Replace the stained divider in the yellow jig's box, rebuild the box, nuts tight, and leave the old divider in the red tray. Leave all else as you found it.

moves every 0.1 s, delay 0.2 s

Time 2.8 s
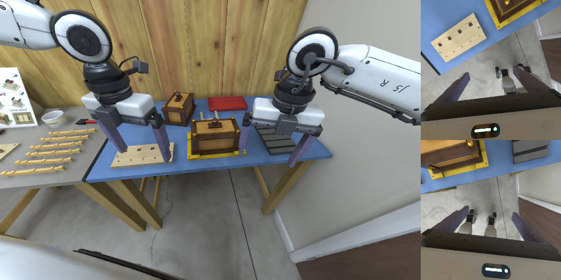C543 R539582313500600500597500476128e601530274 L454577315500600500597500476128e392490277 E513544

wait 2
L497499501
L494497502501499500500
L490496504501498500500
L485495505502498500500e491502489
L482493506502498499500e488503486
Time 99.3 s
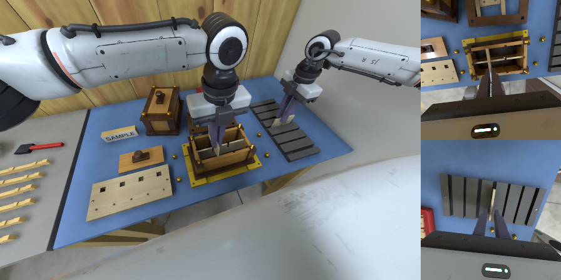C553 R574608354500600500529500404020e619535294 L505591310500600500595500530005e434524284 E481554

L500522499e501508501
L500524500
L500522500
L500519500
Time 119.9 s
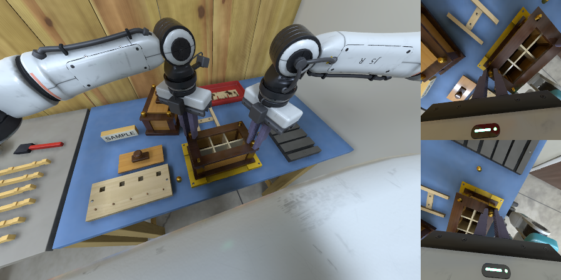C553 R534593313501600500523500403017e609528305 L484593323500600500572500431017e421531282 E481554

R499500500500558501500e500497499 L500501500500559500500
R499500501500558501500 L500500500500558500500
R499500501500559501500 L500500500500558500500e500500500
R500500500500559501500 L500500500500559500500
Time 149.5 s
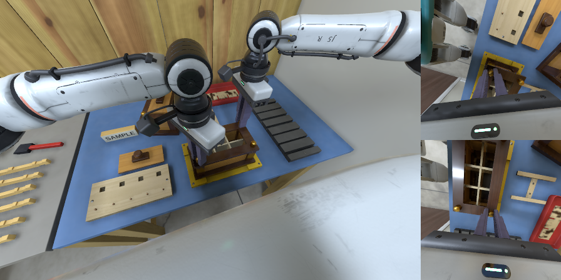C553 R527594336500600500493500600017e598522312 L492594300500600501449499586016e419534282 E481554

hold
R500500500501499500510 L501500499500500500510
hold
L500500500
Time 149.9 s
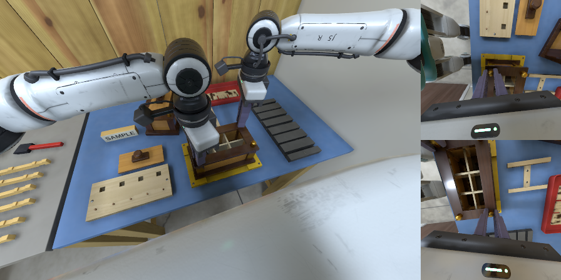C553 R527594336500600500498500600017e598522312 L492594300500600500453500588016e420534282 E481554

hold
hold
hold
hold
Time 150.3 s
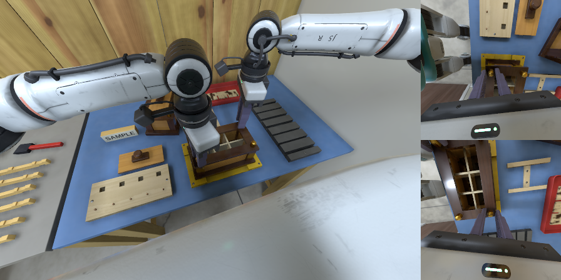C553 R527594336500600500497500600027e598522312 L492594300500600500453500588026e419534282 E481554

R500500500500485500500 L500500500500484500500
R500500500500461500500 L500500500500460500500e498497499
R500500500500445500500e500501500 L500500500500445500500
R500500500500440500500 L500500500500441500500
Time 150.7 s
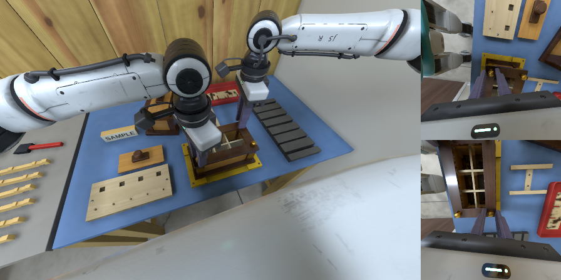C553 R527593336500600500460500592027e598522312 L492593300500600500423500564026e419533282 E481554

R500500500500440500500 L500500500500440500500
R501501500500440500500 L500501500500440500500
R500500500500440500500e501502500 L500500500500440500500
R500500500500440500500 L500500500500440500500
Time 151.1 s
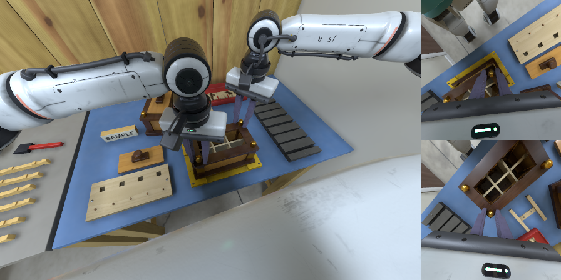C553 R527594336500600500403500526027e599524312 L492593300500600500402500480026e419533281 E481554

R500500500500440500500 L499500500500440500500
R500500500500440500500e501501500 L499500500500440500500e500497499
R500500500500440500500 L500500500500440500500
R500500500500440500500 L500500500500440500500
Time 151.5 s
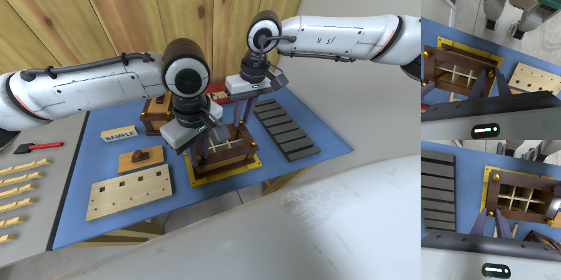C553 R527594336500600500414500450027e598525312 L492594300500600500445500416026e419533281 E481554

R500500500500440500500 L500500500500440500500e500498500
R500500500500440500500 L500500500499440500500
R500500500500440500500 L500500500499440500500
R500500500500440500500e501500499 L500500500500440500500e499494500
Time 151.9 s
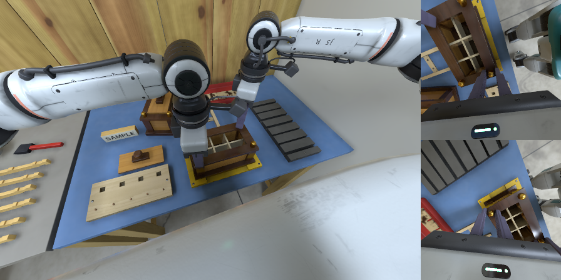C553 R527594336500600500486500401027e598526312 L492594300500600500531500405026e419532281 E481554

R501500500500440500500 L500500500500440500500
R500500500500440500500 L500500500500440500500
R500500500500440500500 L500500500500440500500
R500500500500440500500e500500500 L500500500500440500500
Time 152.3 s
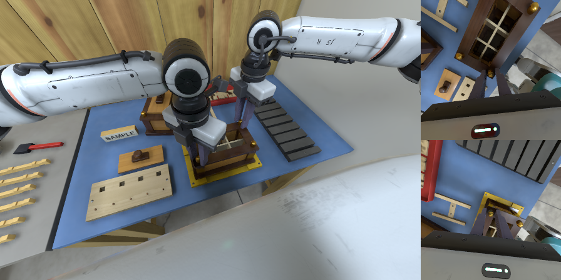C553 R527594336500600500569500427027e599527312 L492594300500600500594500466026e419530281 E481554

R500500500500440500500 L500500500500440500500
R500500500500441500473 L499500500500441500473e501496500
R501501500500456500500 L499500500500456500500
R500500500500479500500 L500500500500479500500
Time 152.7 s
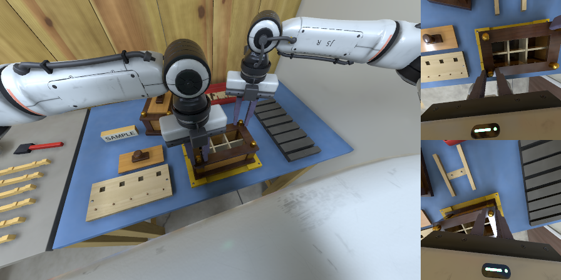C553 R527594336500600500599500516026e599527312 L491594300499600500581500559026e419529281 E481554

hold
hold
hold
L500500500500501499500
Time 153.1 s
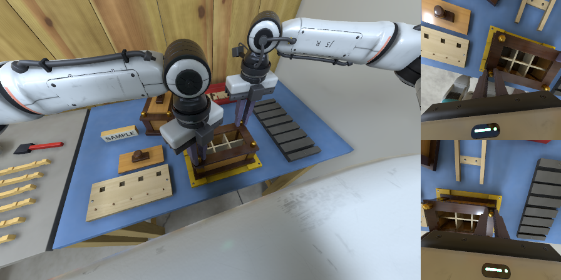C553 R527594336500600500597500526016e599528312 L491594300499600500575500566017e419529281 E481554

R500500500500516500500 L500500500500516499500
R500500500500540500500 L501500500500540500500
R500500500500555500500e499496500 L501500500500555500500
R500500500500559500500 L501500500500559500500
R500500500500560500500 L500500500499560499500e500502500
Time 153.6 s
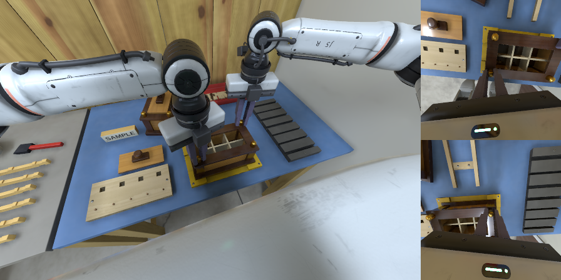C553 R527594336500600500597500477016e599527312 L491594300499600500597500522017e419530281 E481554

R500500500500560500500 L500500500499560500500
R500500500500560501500 L500500499500560500500
R500500500500560501500e500495499 L500500499500560500500
R500500500500560500500 L500500500500560500500
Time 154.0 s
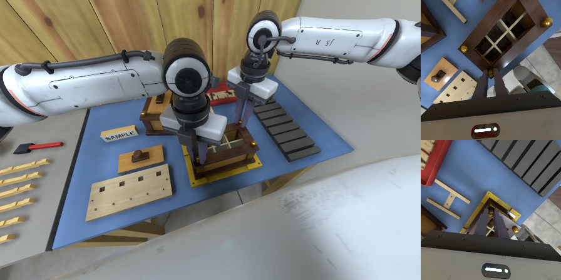C553 R527594336500600500553500415016e599527312 L491594300500600500585500447017e419531281 E481554

R500500500500560500500 L500500500499560500500e500500500
R500500500500560500500 L500500500499560500500
R500500500500560500500 L500500499500560500500
R500500500501560500500 L500500499500560500500
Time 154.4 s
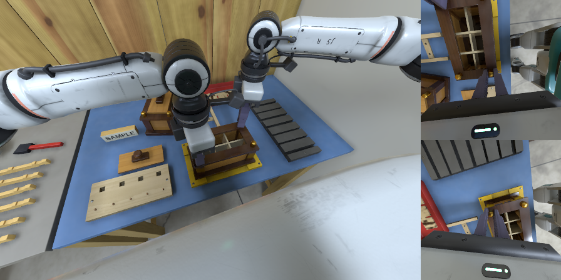C553 R528594336500600500456500410016e599525312 L491594300500600500500500400017e419532281 E481554

R500500500501560500500e500495499 L500500500500560500500e499500501
R500500501500560500500 L500500500499560500500
R500500501500560500500 L500500500500560500500
R500500500500560500500 L500500500500560500500
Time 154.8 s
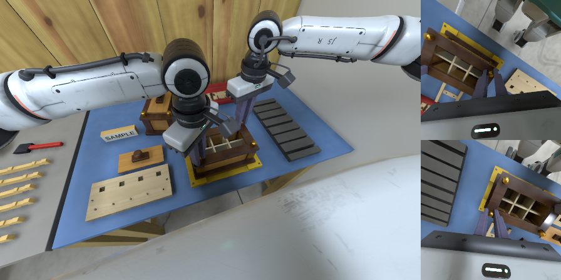C553 R527594336500600500405500468016e599524312 L491594300500600500429500429017e419533281 E481554

R500500500500560500500 L500500500500560500500
R500500500500561500500e500494499 L500500500500560500500e500498500
R500500500500561500500 L500500500500560500500
R500500500500560500500 L500500500500560500500
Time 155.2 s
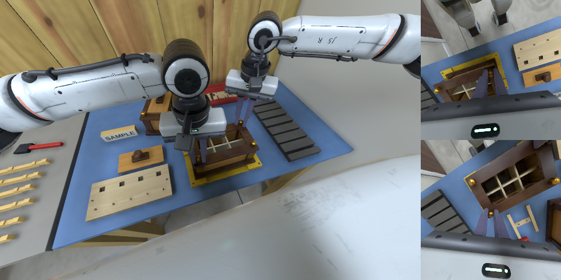C553 R527594336500600500416500554016e599523312 L491594300500600500401500511017e419533281 E481554

R500500500500559500500 L500500500500560500500
R500500500500544500500 L500500500500545500500
R500500500500521500500 L500500500500521500500
hold
